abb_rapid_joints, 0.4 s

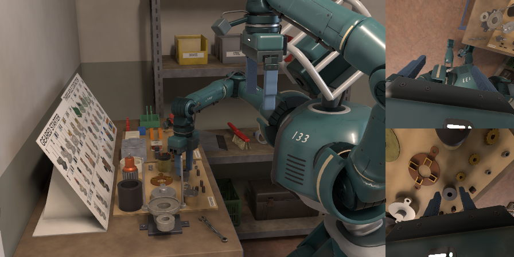R joints 124 76 -122 125 -83 86 -90, 354 -322 48, 0 0 -100, -69 -73 0, 44. L joints 170 37 -117 93 -27 114 -125, 263 187 417, 0 0 -100, 0 -100 0, 110. Torso joints 255. Base. Camera 502 987 625, -13 -94 -32, -99 14 -1
T_ROB_R: MoveAbsJ [124.1,75.6,-122.5,124.7,-83.1,86.2,-90.2], vmax, fine, tool0;
T_ROB_R: g_MoveTo 44.4;
T_ROB_L: MoveAbsJ [170.3,36.8,-116.5,92.7,-27.0,114.3,-125.0], vmax, fine, tool0;
T_ROB_L: g_MoveTo 110.0;
Set_torso [255.5];
Set_base [0.0,0.0,0.0];

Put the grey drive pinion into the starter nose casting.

T_ROB_R: MoveAbsJ [124.4,75.6,-122.3,124.7,-82.8,86.5,-90.2], vmax, fine, tool0;
T_ROB_R: g_MoveTo 26.4;
Set_base [-0.2,-0.1,0.0];
